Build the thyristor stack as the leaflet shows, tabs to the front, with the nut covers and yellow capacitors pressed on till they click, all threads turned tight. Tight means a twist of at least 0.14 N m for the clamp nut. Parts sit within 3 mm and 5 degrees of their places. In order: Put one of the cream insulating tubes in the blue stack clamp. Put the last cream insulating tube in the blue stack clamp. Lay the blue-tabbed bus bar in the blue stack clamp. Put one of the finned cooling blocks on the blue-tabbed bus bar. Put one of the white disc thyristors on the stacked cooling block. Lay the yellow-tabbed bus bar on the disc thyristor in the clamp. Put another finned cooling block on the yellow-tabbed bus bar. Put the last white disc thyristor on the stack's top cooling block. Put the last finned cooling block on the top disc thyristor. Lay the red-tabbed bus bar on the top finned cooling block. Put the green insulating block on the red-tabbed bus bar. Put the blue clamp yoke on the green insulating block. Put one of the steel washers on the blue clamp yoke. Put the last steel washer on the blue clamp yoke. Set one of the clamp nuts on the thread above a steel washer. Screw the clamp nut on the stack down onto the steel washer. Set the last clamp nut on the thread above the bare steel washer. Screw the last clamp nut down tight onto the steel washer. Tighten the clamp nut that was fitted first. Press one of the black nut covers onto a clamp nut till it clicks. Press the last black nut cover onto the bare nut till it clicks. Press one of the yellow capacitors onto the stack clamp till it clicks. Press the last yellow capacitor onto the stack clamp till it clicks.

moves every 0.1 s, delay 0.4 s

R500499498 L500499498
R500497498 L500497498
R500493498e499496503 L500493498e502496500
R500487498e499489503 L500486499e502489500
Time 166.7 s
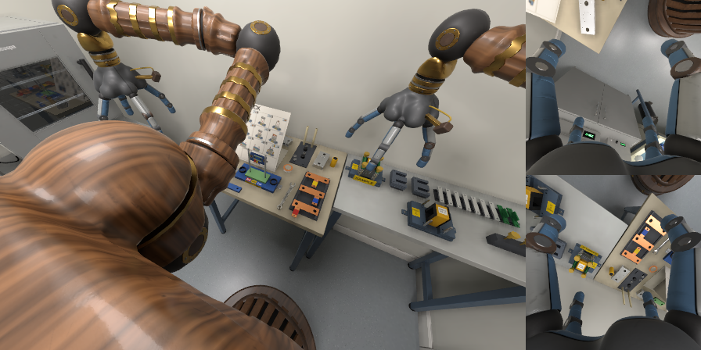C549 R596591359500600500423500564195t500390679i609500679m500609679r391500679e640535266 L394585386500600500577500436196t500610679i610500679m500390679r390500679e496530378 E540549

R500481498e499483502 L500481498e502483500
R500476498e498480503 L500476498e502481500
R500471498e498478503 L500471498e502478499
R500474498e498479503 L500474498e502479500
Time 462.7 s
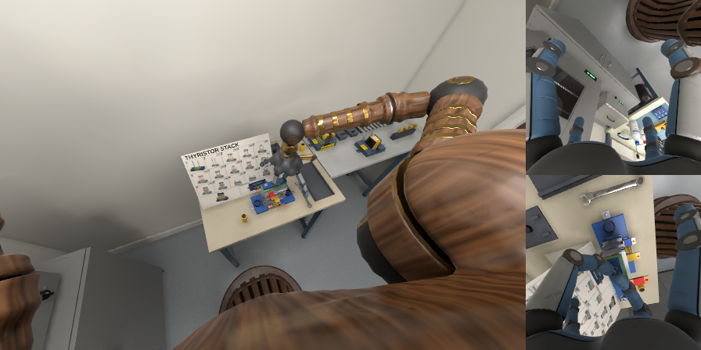C555 R523668363498600500423499437006t500487662i623500674m500513662r375500672e623567352 L370584204500600500593500538196t500610679i610500679m500390679r390500679e382520305 E478555

R500501499500549501500e502522494
R500500499500549501500
R500501499500549500500
R500501499499549500500e499523495
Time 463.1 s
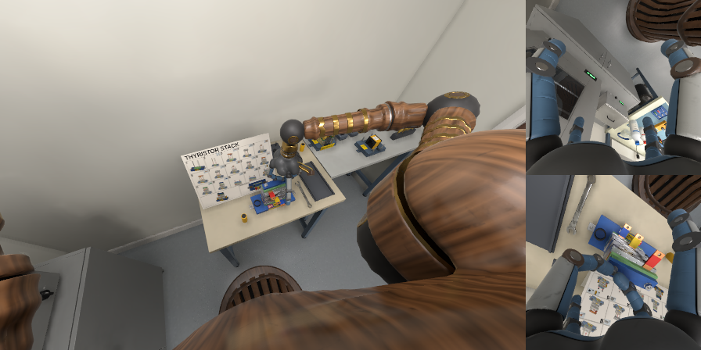C555 R523668363498600501400498506006t500487662i617500676m500513662r382500676e625575350 L370584204500600500593500538196t500610679i610500679m500390679r390500679e382520306 E478555

R500501499500548500500
R500501499500548500500
R500501499500549500500e497526494
R500501499500549501500
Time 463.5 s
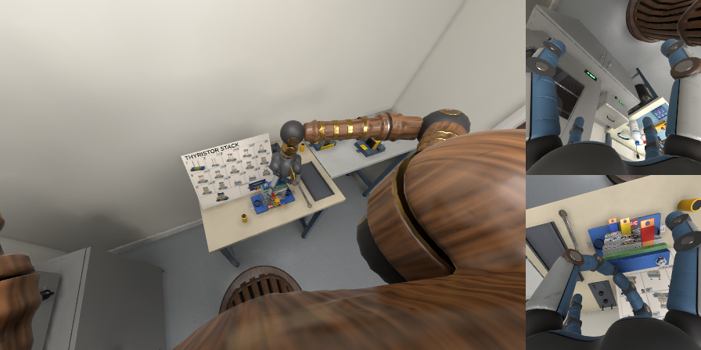C555 R523668363499600501431498572006t500487662i615500677m500513662r384500677e626585347 L370584204500600500593500538196t500610679i610500679m500390679r390500679e382520306 E478555

R500501499500549501500e497527491
R500501499499550500500
R500501499499551500500e493528492
R500501499500551500500
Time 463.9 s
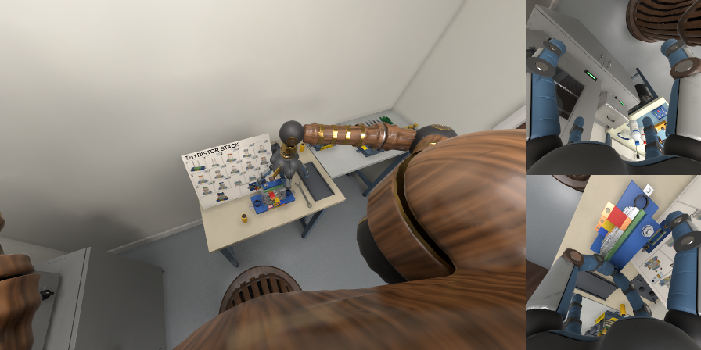C555 R523668363499600502497498600006t500487662i615500677m500513662r384500677e626596343 L370584204500600500593500538196t500610679i610500679m500390679r390500679e382520306 E478555

R500501498500545500500
R500501498500526500500
Re498502500
hold
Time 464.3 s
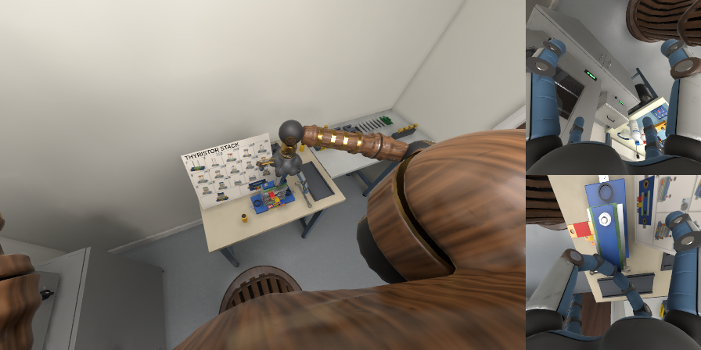C555 R523668363500600501567500574006t500487662i615500677m500513662r384500677e624608339 L370584204500600500593500538196t500610679i610500679m500390679r390500679e382520306 E478555

hold
R500500499t500506495m501491494
R500500499500496500500t500501499m500498499
R500500498500478500500t500499500m500501500
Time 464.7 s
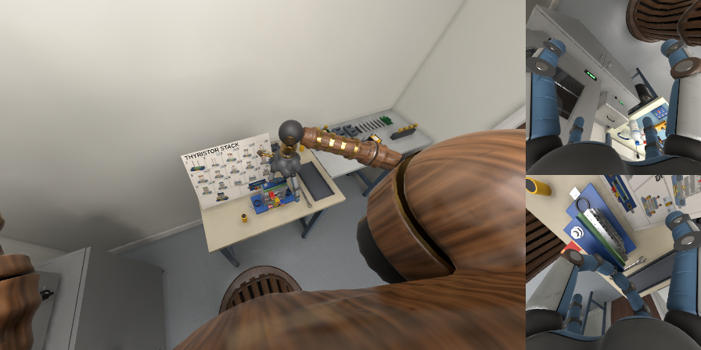C555 R523668363500600501588500548006t500487662i615500677m500513662r384500677e623612337 L370584204500600500593500538196t500610679i610500679m500390679r390500679e382520306 E478555

R500500498500458500500t500498500m500502500e505475511
R500500499500449500500t500497500m500502500
R500499500500448500500m501502500
R500499499500449500500t500498500i502500499m501502500r498500499e502472512
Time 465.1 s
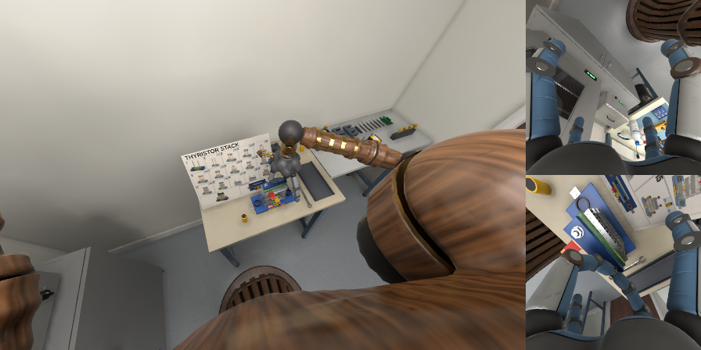C555 R523668363500600501585500553007t500487662i615500677m499514662r384500677e623610338 L370584204500600500593500538196t500610679i610500679m500390679r390500679e382520306 E478555

R500499499500451499500
R501499498500451499500i511500495r489500494
R500499499500451500500i515500492r481500489e500474509
R500499499499451500500i521500488r480500488
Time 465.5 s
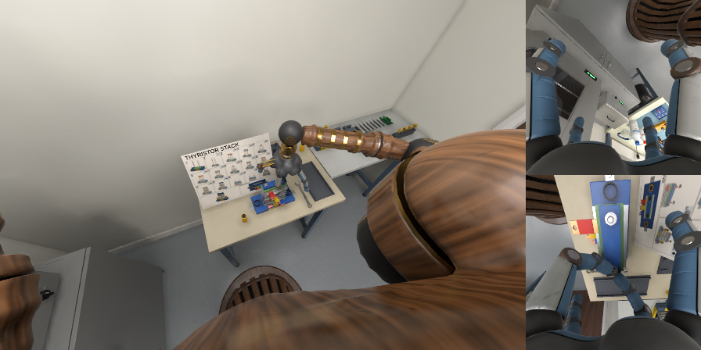C555 R523668363500600501525499597012t500484662i616500676m500516662r384500677e625598343 L370584204500600500593500538196t500610679i610500679m500390679r390500679e382520306 E478555

R500499499499451500500i518500488r483500488
R500499499500452500500i513500490r490500492e498477508
R500499499500452500500r493500494
R500499499500451499500i505500496
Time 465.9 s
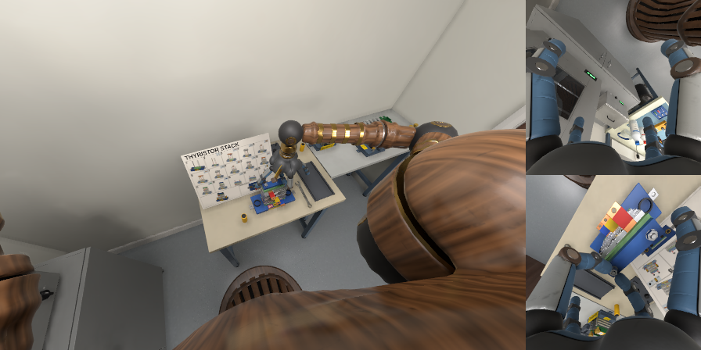C555 R523668362500600501453499588014t500483662i628500670m500517662r369500669e625586347 L370584204500600500593500538196t500610679i610500679m500390679r390500679e382520306 E478555

R500499499500451499500e494477509
R500499499500451500500
R500499499500451500500
R501499498500452500500
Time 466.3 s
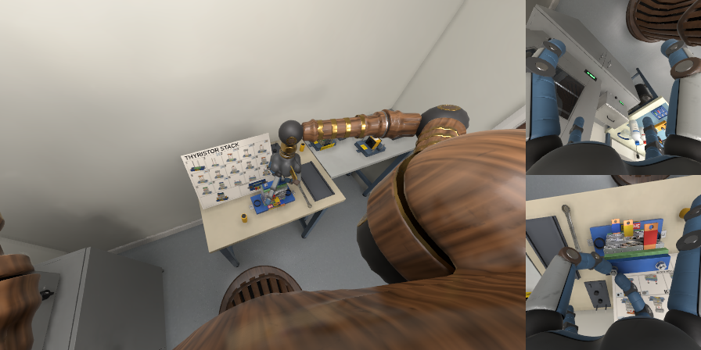C555 R522668362500600501406500533014t500483662i641500662m500517662r356500659e624576350 L370584204500600500593500538196t500610679i610500679m500390679r390500679e382520306 E478555

R500499499500452500500e494480506
R500499499500451499500
R500499499500451499500
R500499499500451500500
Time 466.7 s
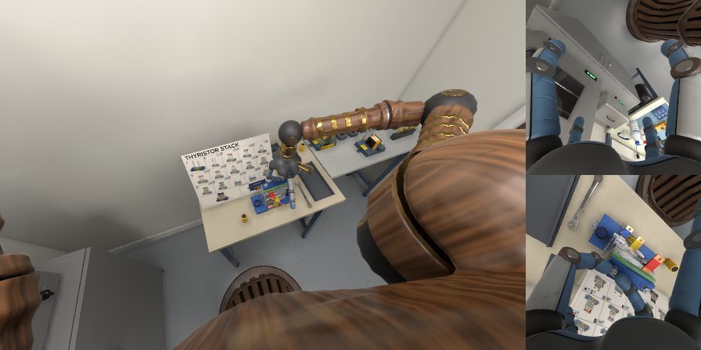C555 R523668362500600501408501460014t500483662i646500658m500517662r355500658e622568353 L370584204500600500593500538196t500610679i610500679m500390679r390500679e382520305 E478555

R501499499500451500500e491480505
R500499499500452500500
R500499499500452500500
R500499499500451499500
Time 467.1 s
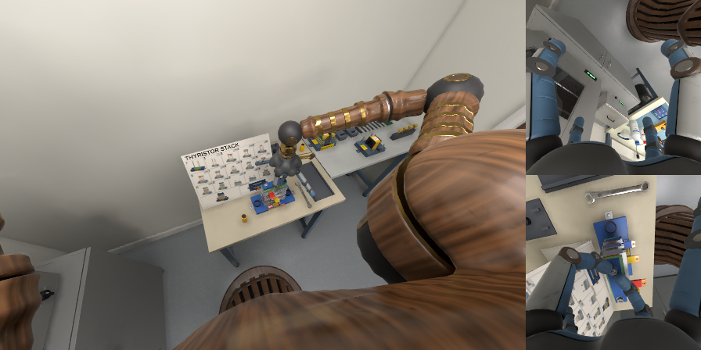C555 R523668362500600501460501408014t500483662i646500658m500517662r355500658e619559355 L370584204500600500593500538196t500610679i610500679m500390679r390500679e382520305 E478555

R500499499500451499500e491485505
R500499499500452500500
R500500498500452500500e490483504
R500499499500464500500
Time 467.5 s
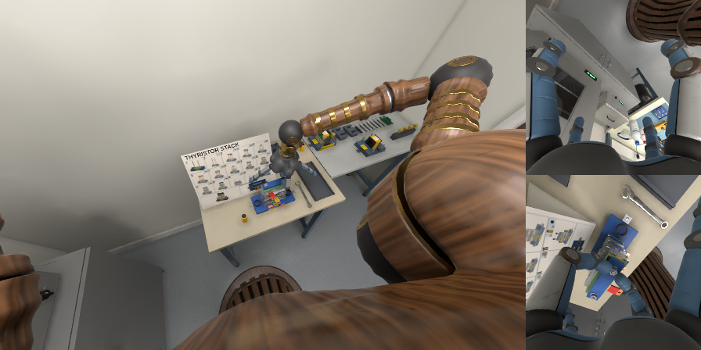C555 R523668362500600501532501405014t500483662i646500658m500517662r355500658e616551357 L370584204500600500593500538196t500610679i610500679m500390679r390500679e382520305 E478555

R500499499500484500500
R501499499
hold
hold
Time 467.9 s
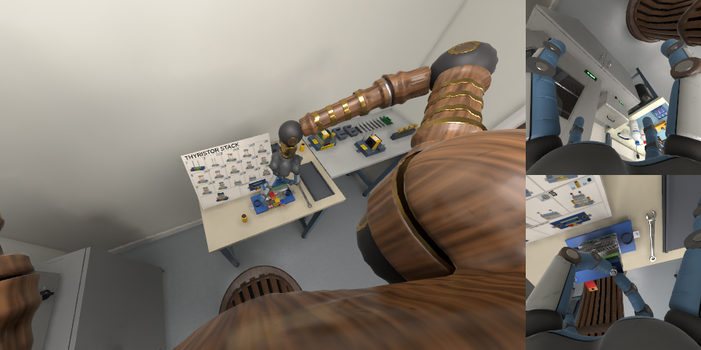C555 R522668362500600501587501450014t500483662i646500658m500517662r355500658e612544358 L370584204500600500593500538196t500610679i610500679m500390679r390500679e382520305 E478555

hold
hold
R501500498
hold
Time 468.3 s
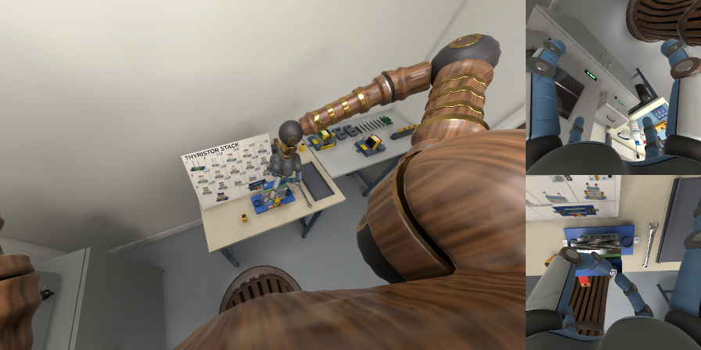C555 R523668362500600501590501456014t500483662i646500658m500517662r355500658e612544358 L370584204500600500593500538196t500610679i610500679m500390679r390500679e382520305 E478555

hold
R500499499
R500499499500501500500t500504500m500496500
R500500499499505500500
R500500499499522500500t500504500m500495500
R500500499500540500500t500499500m500495500
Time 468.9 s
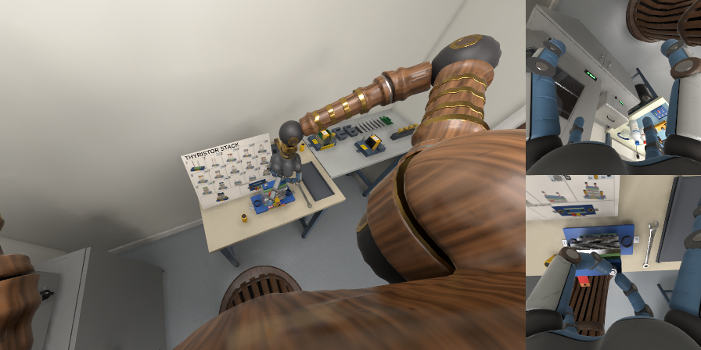C555 R523668362500600501590501456014t500483662i646500658m500517662r355500658e613544358 L370584204500600500593500538196t500610679i610500679m500390679r390500679e382520305 E478555

R501500499500548501500t500502498i499500501m500496497
R501500499500549501500t500503498i496500503m499496496r504500504e506517497
R500501500500549500500t500505498i495500504m499496496r506500505
R500501499500548500500i495500504
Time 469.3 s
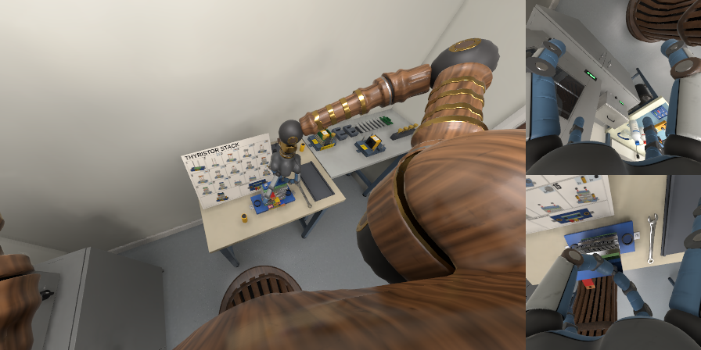C555 R523668362500600500571500430008t500486663i646500658m500514663r355500658e614548357 L370584204500600500593500538196t500610679i610500679m500390679r390500679e382520305 E478555

R500500499501548500500i494500505
R500501498501549500500r504500503e505517498
R500501498500549501500
R500501499500548501500
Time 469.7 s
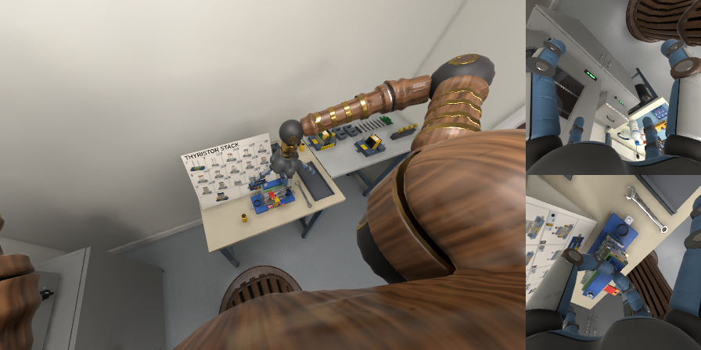C555 R523668363499600500505500400007t500487662i641500661m500513662r360500663e618555356 L370584204500600500593500538196t500610679i610500679m500390679r390500679e382520306 E478555

R500501499500548500500i498500501m501495497r502500502
R500501499500549500500e503521497
R500501499500549500500
R500501498501548500500r498500498
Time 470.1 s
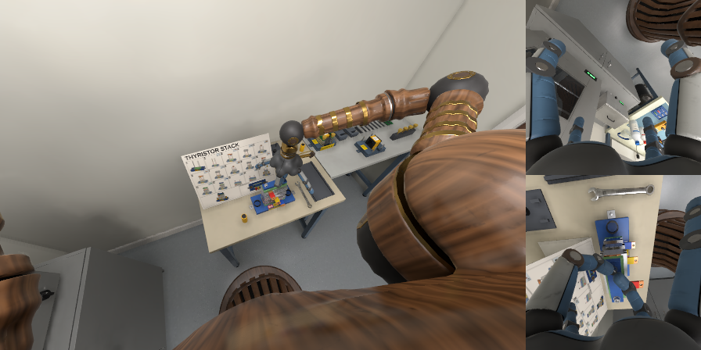C555 R523668363499600501436500423007t500487662i637500665m499514662r363500665e621563353 L370584204500600500593500538196t500610679i610500679m500390679r390500679e382520306 E478555

R500501499501548501500r496500497e502523495
R500501499500549501500r497500498
R500501498500549501500r501500500e501523495
R500501499500548500500r500500499
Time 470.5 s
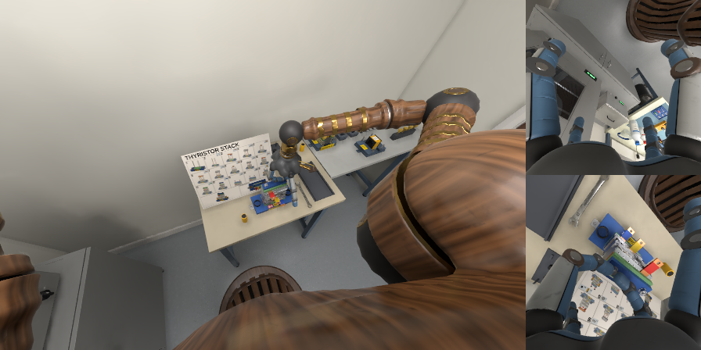C555 R523668363500600502401500486007t500487663i635500666m500514662r364500666e624572351 L370584204500600500593500538196t500610679i610500679m500390679r390500679e382520306 E478555

R500501499500548500500r501500500
R500501499500549500500r502500502e499525494
R500501499500549500500
R500501499501549500500
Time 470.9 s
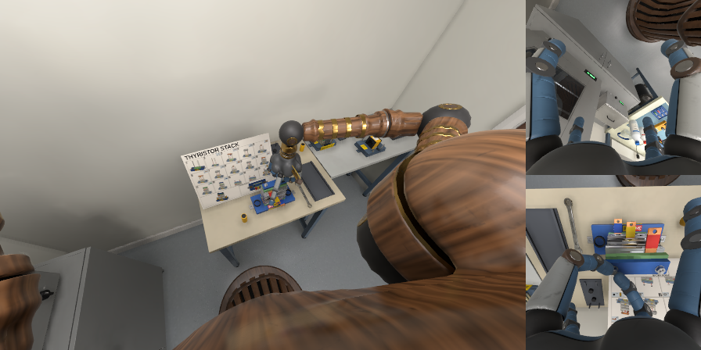C555 R523668363500600502418499557007t500487662i635500666m500514662r363500665e625581349 L370583204500600500593500538196t500610679i610500679m500390679r390500679e382520306 E478555

R500501499501549501500e498528491
R500501499501550501500i499500501m499494497r500500499
R500501499500551500500i498500502m499493496e496527492
R500501499500551500500t500504497i497500502r501500501
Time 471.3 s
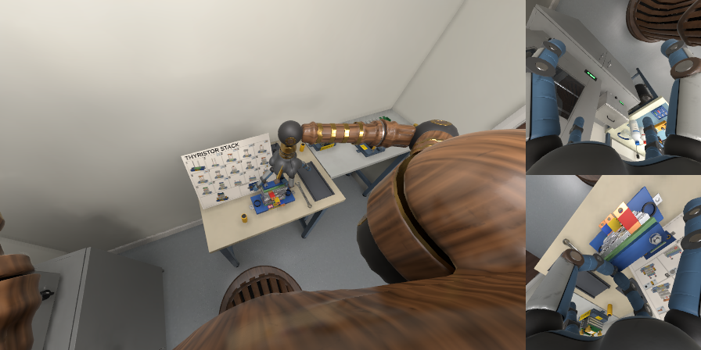C555 R523668363501600501478499598007t500487663i635500666m501514662r364500666e625593345 L370584204500600500593500538196t500610679i610500679m500390679r390500679e382520306 E478555

R500501499500551500500i497500502r503500502e494529490
R501501499500550500500
R501501499501536500500t500503498m500494497r502500501
R501501498501515500500i501500499
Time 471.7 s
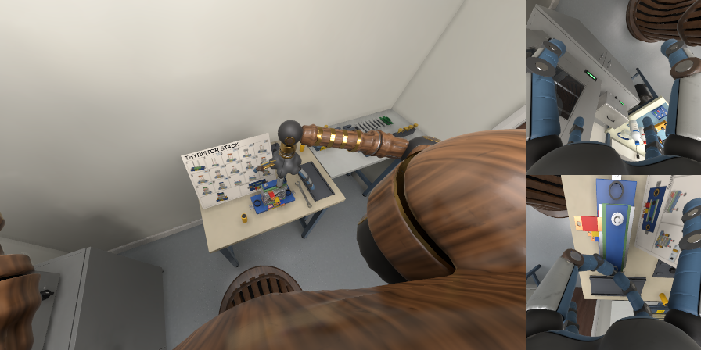C555 R523668363501600501552499585007t500487663i633500668m500514663r365500666e624604341 L370584204500600500593500538196t500610679i610500679m500390679r390500679e382520306 E478555

hold
hold
R500501499m499495497e501492505
R500500499500496500500t500501499m500498499e502485508
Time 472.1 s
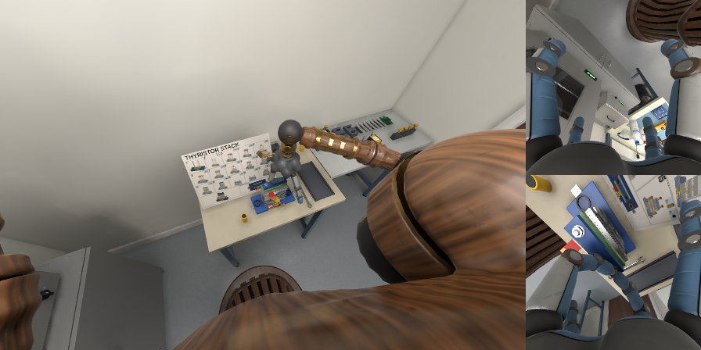C555 R523668363501600500588499548007t500487663i632500669m500513663r368500668e622613337 L370584204500600500593500538196t500610679i610500679m500390679r390500679e382520306 E478555

R500500499500478500500t500499500i499500500m501500500e504479510
R501500499500458500500m500501500
R500500499499450500500t500498500m500502500e503471513
R500500499499449500500t500497500m500503500
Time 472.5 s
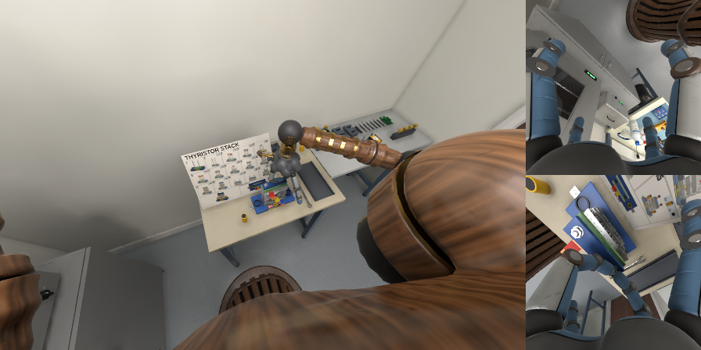C555 R523668363501600500587499550007t500487663i633500668m500514663r368500668e623610338 L370584204500600500593500538196t500610679i610500679m500390679r390500679e382520306 E478555

R500500499499449500500
R500499498499450500500m501502500e500473511
R500499499500451500500
R500499499500452501500i501500500
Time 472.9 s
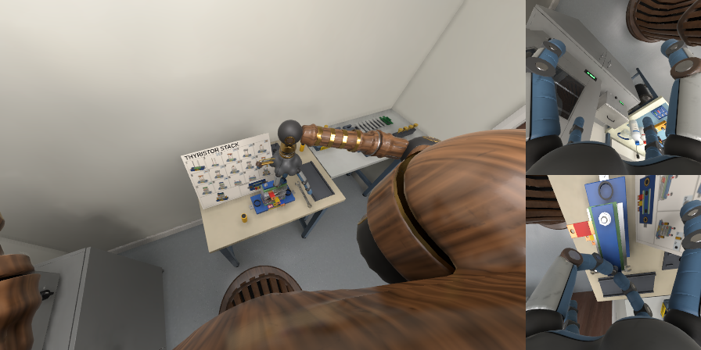C555 R523668363501600500535499594011t500484662i631500668m500515663r368500668e624598343 L370584204500600500593500538196t500610679i610500679m500390679r390500679e382520306 E478555

R500499499499452500500i508500495r493500495e498477509
R500499499499452500500i510500493m499500500r490500492
R500499499499451500500i509500493r490500492
R500499499500451500500i507500495r493500494e495478508
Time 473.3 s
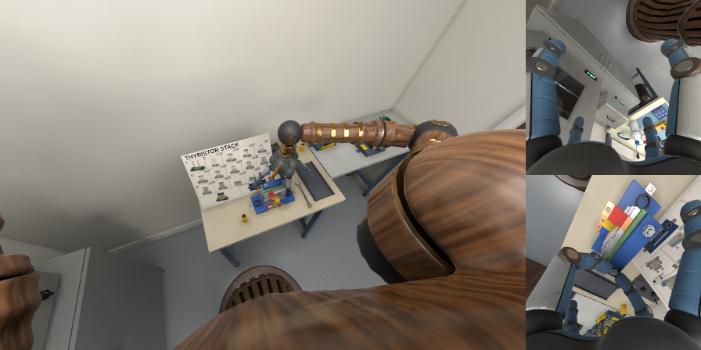C555 R523668362501600501462500592014t500483662i632500668m501517663r368500668e625588347 L370584204500600500593500538196t500610679i610500679m500390679r390500679e382520305 E478555

R500499499500452500500i505500496r495500497
R500499499500452500500r497500498
R500499499499451500500e493478508
R500499499499451500500i504500497
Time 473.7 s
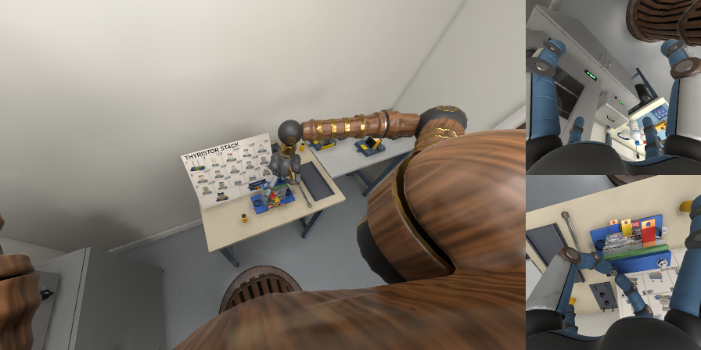C555 R523668362501600500409501542014t500483662i643500660m500517663r357500660e624578350 L370584204500600500593500538196t500610679i610500679m500390679r390500679e382520305 E478555

R500499499500452500500
R500499499500452500500i503500497
R501499499500451500500e491481506
R500499499500451500500
